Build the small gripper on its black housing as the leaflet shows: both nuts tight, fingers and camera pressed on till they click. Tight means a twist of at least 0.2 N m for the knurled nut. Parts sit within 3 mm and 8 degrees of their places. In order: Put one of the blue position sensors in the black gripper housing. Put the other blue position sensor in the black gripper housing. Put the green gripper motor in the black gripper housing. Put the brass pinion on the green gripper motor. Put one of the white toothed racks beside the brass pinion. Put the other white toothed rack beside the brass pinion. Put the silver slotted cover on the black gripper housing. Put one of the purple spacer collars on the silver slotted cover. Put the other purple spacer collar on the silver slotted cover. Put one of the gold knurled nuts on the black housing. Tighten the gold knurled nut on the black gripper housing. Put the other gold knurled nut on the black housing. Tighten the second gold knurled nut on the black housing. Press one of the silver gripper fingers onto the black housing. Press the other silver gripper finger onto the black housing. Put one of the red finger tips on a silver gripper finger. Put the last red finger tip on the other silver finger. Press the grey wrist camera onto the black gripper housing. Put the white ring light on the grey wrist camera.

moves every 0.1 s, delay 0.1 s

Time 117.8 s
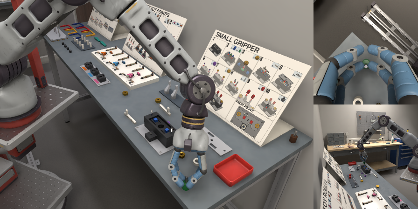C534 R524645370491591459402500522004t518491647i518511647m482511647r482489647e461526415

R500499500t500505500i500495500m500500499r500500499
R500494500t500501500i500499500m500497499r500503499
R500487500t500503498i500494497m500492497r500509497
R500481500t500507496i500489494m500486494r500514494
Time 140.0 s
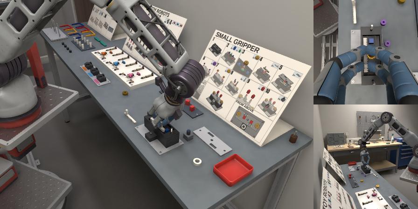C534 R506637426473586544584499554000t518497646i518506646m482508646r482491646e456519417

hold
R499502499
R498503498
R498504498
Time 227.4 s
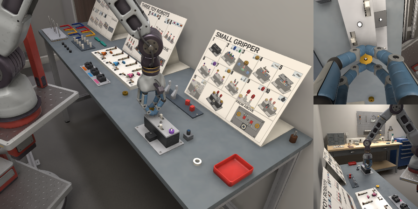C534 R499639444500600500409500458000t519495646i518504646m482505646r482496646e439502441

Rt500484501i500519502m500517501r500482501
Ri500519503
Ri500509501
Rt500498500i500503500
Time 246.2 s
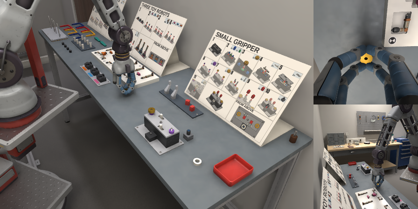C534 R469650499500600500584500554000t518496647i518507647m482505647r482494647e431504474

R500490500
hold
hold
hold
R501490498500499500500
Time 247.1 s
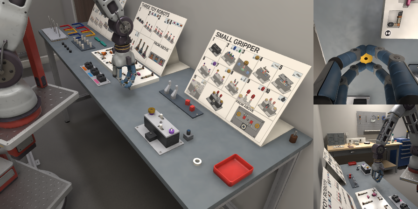C534 R471640495500600500579500562000t518496647i518507647m482505647r482494647e426499467

R532489444499458500500
R534493440499455500500
R535493440499454499500
R535494440499454499500
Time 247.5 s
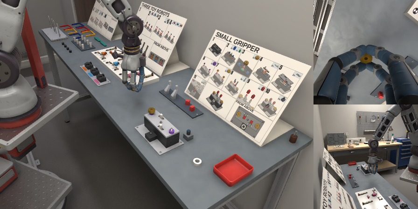C534 R483635474500600500535500594000t518496647i518507647m482505647r482494647e428497455

R534493440499455499500
R534494440499455499500
R535493440500455499500
R535493440500454499500
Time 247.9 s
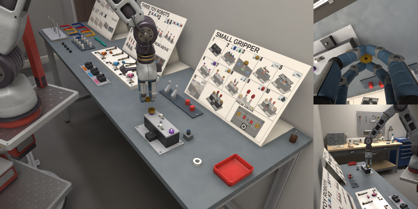C534 R497632450501600501472500596000t518496647i518507647m482505647r482494647e433499443

R534493440499455499500
R532495445499458499500
R528497452500463499500
R519505468500475500500
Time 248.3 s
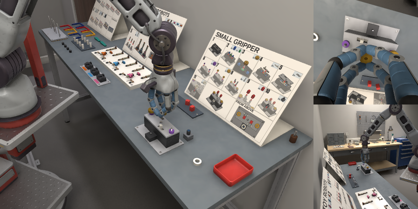C534 R511629426501600502422500562000t518496647i518507647m482505647r482494647e440503432

R509513483499487500500
R503512495499495500500
R501505498
hold
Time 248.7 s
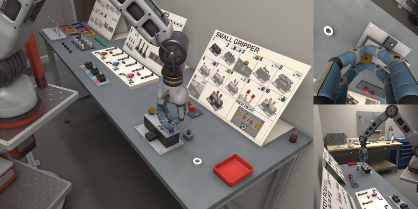C534 R516633417500600502409500541000t518496647i518507647m482505647r482494647e445507427

hold
R500504503500500499500
R500508504500500498500
R500509503
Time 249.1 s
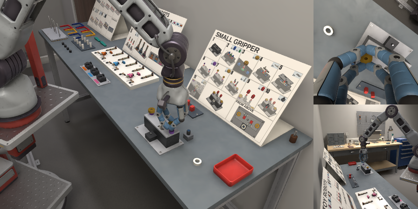C534 R516634417501600502409500541000t518496647i518507647m482505647r482494647e445508427

R500506501
R500504500
hold
hold
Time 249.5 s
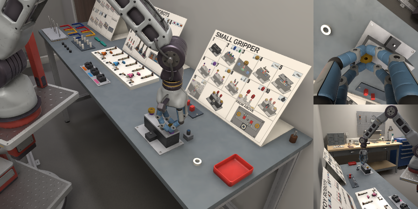C534 R516636418502600502409501541000t518496647i518507647m482505647r482494647e447508427

hold
R500501500
R500503500500504500500
R500503500501522501500
R500501500501542501500
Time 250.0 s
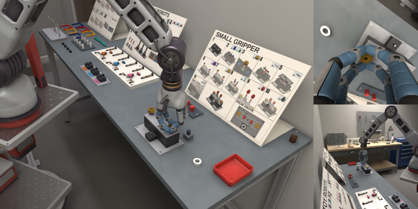C534 R516637418502600502411501545000t519496646i518506646m482505647r482494647e447509427

R500500501501553501500t500507497i500491496m500490495r500510495
R500500501501555501500t500507497i500492496r500509496
R500500500502555501500t500506497i500493497m500490495r500508496
R500500500502555501500i500493497
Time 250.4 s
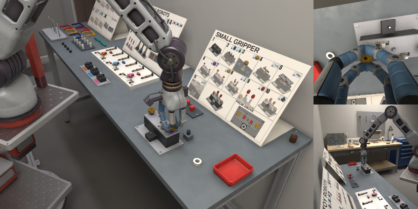C534 R516637418502600502464499593000t519496647i518504645m482504646r482497646e447509427

R500500500501555502500
R500500500501555502500t499508497i500491496m500489495r500510496
R500500500501556501500t499509496m500489494r500510495
R500500500501556501500t499508496i500491496m500490495r500509496
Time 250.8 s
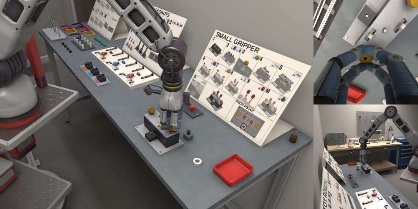C534 R516637418502600502539497592000t519495647i518504646m482504647r482497646e447509427

R500501501501555501500t499511495i500488494m500486493r500512494
R500501500501555501500
R499500500502555501500t500509496i500490495m500489495r500509496
R499500500502556501500i500491496r500508496
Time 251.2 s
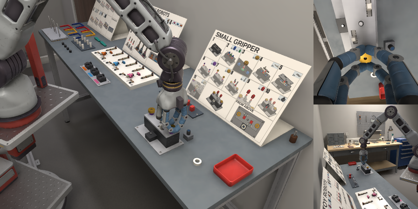C534 R516637418502600502592497538000t519494647i518505646m482505647r482497646e447509427

R500500500502556502500m500489495
R500501501501555502500
R500501501501555502500
R500500501501555501500r500509496
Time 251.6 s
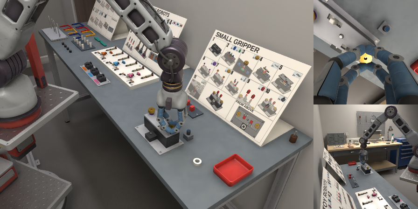C534 R516637418502600502593499462000t519494647i518506646m482506647r482497646e447509427

R500500500501556501500i500490495m500487494
R500500500501556501500
R500501501501555501500
R500501501501555501500
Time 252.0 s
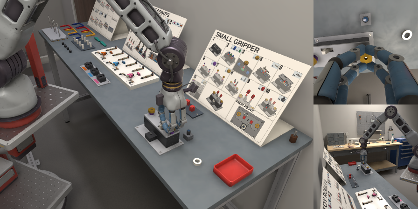C534 R516637418502600502539501408000t519494647i518506646m482507648r482496646e447509427

R500500500501555501500
R500500500501556501500
R500500500501556501500
R500500500502555501500
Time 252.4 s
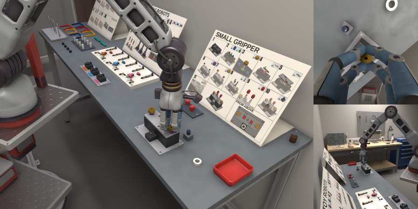C534 R516637418503600502463503407000t519495647i518506646m482507648r482496646e447509427

R500500500502555501500
R500500500501555502500
R500500500501555502500
R500501500501552502500
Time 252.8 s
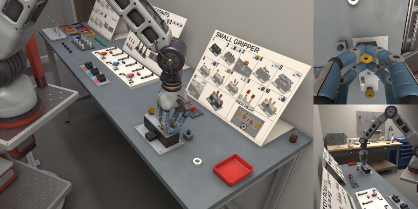C534 R516637418502600502409503459000t519494647i518506646m482507648r482496646e447509427

R500500500501534501500
R500500501500514500500
hold
R500500500500500500500t499507496i500493497m500489495r500507496
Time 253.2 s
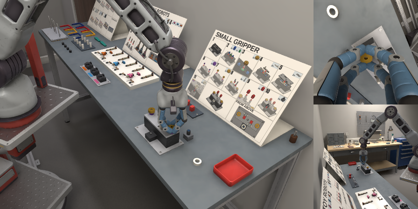C534 R516637418502600502400503498000t519494647i518506646m482507648r482496646e447509427

R500501500r500508496
R499501501499500502500t499504497i500496498m500493496r500504497
R499502502498496503500t500497499i500503500m500501498r500496500
R499502502498478502500t500493499i500508500m500506499r500491500
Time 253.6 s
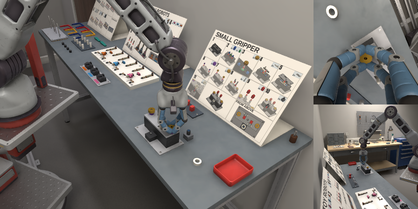C534 R516638418501600501400501498000t519493647i518505646m482507647r482495646e447509427

R499501501499459500500t500493500i500508501m500507500
R500500501500448500500i500508502r500494501
R500500500500445500500i500505501
R500500500500444500500i500502500m500501500
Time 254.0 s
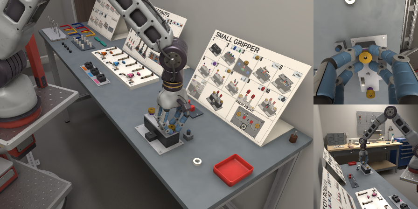C534 R516638418500600500417500445011t519486646i518514647m482514647r482487646e448509428

R500500500501444500500
R501500500501445500500i500499500
R500500500500445500500
R500500500500445500500
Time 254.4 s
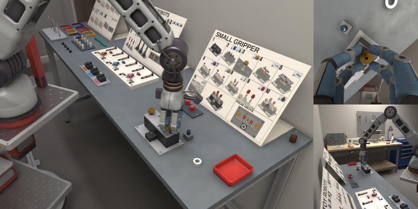C534 R516638418500600500480500402013t519486647i518515647m482514647r482486647e448510428

R500500500500445500500
R500500500501445500500
R500499500501445500500
R500500500501445500500
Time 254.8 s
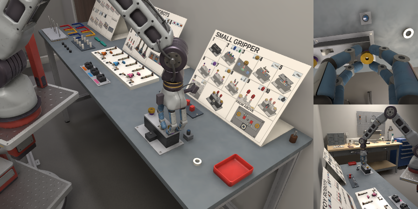C534 R516638418500600500554500416012t519486647i518514647m482514647r482486647e448510428

R500500500500445500500
R500500500500445500500
R500500500500445500500
R500500500501444500500
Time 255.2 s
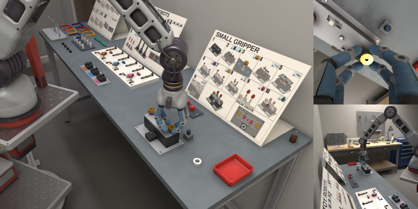C534 R516638418500600500598500478012t519486647i518514647m482514647r482486647e448510428

R500500500501444500500
R500500500500445500500
R500500500500445500500
R500500500500445500500
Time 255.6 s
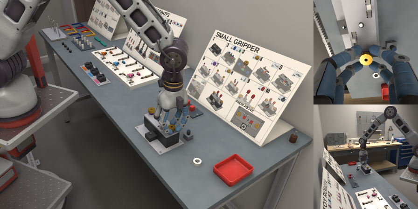C534 R516638418500600500585500553012t519486647i518514647m482514647r482486647e448510428

R500500500501445500500
R500500500500445500500
R500500500500445500500
R500500500500445500500
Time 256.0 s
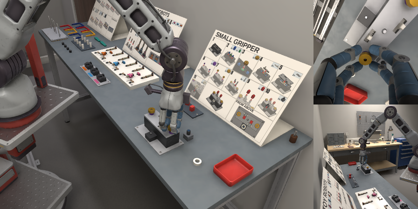C534 R516638418500600500524500597012t519486647i518514647m482514647r482486647e448510428

R500500500501445500500
R500500500501444500500
R500500500500444500500
R500500500500445500500
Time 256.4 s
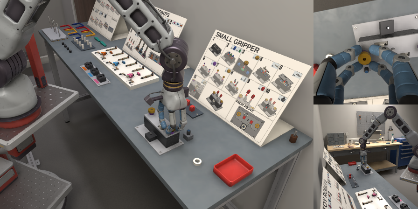C534 R516638418499600500448499586012t519486647i518514647m482514647r482486647e448510428

R500500500500449500500
R500500500500467500500
R500500500500486500500
hold
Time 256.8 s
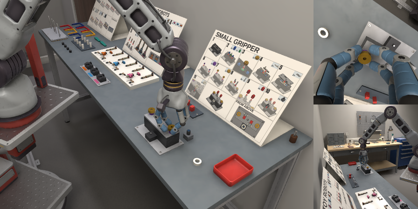C534 R516638418499600500410499543012t519486647i518514647m482514647r482486647e448510428

hold
Rt500502500i500498500m500498500r500502500
Rt500505500i500495500m500495500r500506500
Ri500495500m500495500
Rt500505500i500495500m500495500r500506500
Rt500505500i500494500m500495500r500506500
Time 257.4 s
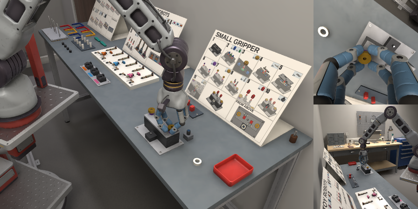C534 R516638418499600500409499542005t519490647i518510647m482510647r482490647e448510428

Rt499505500i500495500m500495500
R500500500500504500500t499504498i500494497m500494497r500506497
R500500500500523500500t500507497i500491496m500490496r500510495
R500501500500544500500t500506497m500492496r500509496
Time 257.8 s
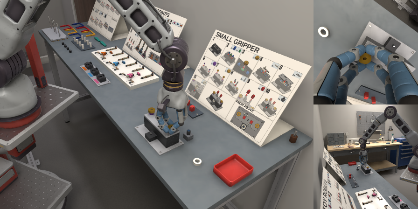C534 R516638418499600500410499544000t518493647i518506647m482507647r482494647e448510428

R500500500500556500500m500492497
R500500500500559500500t500507497i500491496m500490496r500510496
R500500500500559500500t500508497i500490496m500489496r500511496
R500500500499559500500t500509496i500489495m500487494r500513494
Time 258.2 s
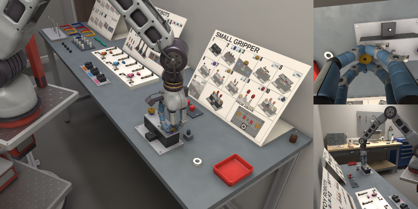C534 R516638418500600500460500591000t519493647i518505646m482507647r482495647e448510428

R499500500499559500500t500510496i500488495m500486494r500514494
R499500500500559500500t500511495i500486493m500485492r500515492
R499500500500559500500
R499501500500559501500m500485493r500514493
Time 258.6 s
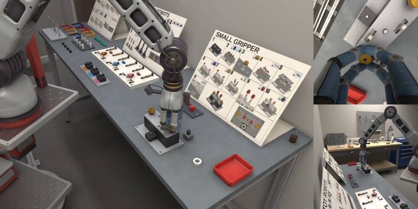C534 R516638418500600500540500592000t519494647i518505647m482507647r482496647e448510428

R499500501500559501500
R499500501500560500500
R499500501500560500500
R499500501500559500500
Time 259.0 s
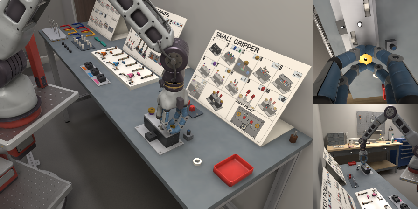C534 R516638418500600500595500532000t519494647i518505647m482507647r482496647e448510428

R499500501500559500500
R499500501500559500500
R499500501500559500500
R500500501500559500500
